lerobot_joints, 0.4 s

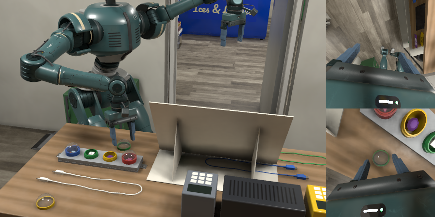R joints 77 59 -93 106 -108 75 61, 463 -285 813, 14 -3 -99, -19 -98 1, 64. L joints 126 45 -113 81 -66 98 -147, 500 290 1095, 0 0 -100, 0 -100 0, 110. Torso joints 346. Base. Camera 1387 -963 1492, -65 62 -43, 69 73 1
{"right_j1.pos": 77.4, "right_j2.pos": 58.8, "right_j3.pos": -93.0, "right_j4.pos": 105.9, "right_j5.pos": -107.9, "right_j6.pos": 74.8, "right_j7.pos": 61.3, "right_grip.pos": 58, "left_j1.pos": 126.5, "left_j2.pos": 45.1, "left_j3.pos": -112.8, "left_j4.pos": 81.4, "left_j5.pos": -65.9, "left_j6.pos": 98.0, "left_j7.pos": -147.0, "left_grip.pos": 100, "t1.pos": 346.4, "forward.pos": 0.0, "left.pos": 0.0, "turn_left.pos": 0.0}

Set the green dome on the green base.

{"right_j1.pos": 75.7, "right_j2.pos": 58.4, "right_j3.pos": -93.6, "right_j4.pos": 105.1, "right_j5.pos": -109.4, "right_j6.pos": 73.0, "right_j7.pos": 61.6, "right_grip.pos": 58, "left_j1.pos": 126.5, "left_j2.pos": 45.1, "left_j3.pos": -112.8, "left_j4.pos": 81.4, "left_j5.pos": -65.9, "left_j6.pos": 98.0, "left_j7.pos": -147.0, "left_grip.pos": 100, "t1.pos": 346.5, "forward.pos": 0.2, "left.pos": 0.1, "turn_left.pos": 0.0}
